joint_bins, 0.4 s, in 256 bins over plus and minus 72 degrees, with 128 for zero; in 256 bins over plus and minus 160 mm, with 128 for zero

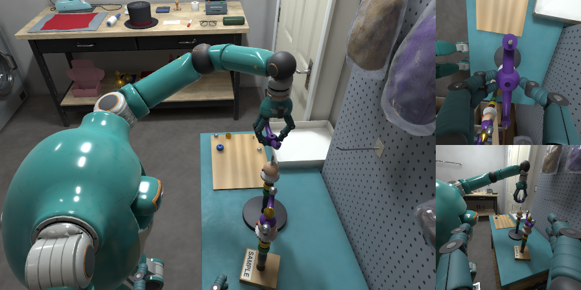R joints 15 46 61 127 -43 89 -120, 266 -306 410, 32 95 -7, 94 -31 13, 126, tips 0 -75 146, 12 74 147, -12 74 147. L joints 116 55 -71 81 -74 103 59, 521 144 341, 0 0 -100, 100 8 0, 34, tips 0 26 145, 12 -26 146, -12 -24 146. Torso joints 456. Base. Camera 323 -564 934, 4 76 -65, 100 -6 -1

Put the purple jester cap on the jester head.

128 128 128 128 128 128 128 255 128 128 128 128 128 128 128 128 128 128 122 128 126 127 126 132 39 128 131 129 128 125 129 128 125 129 128 128 128 128
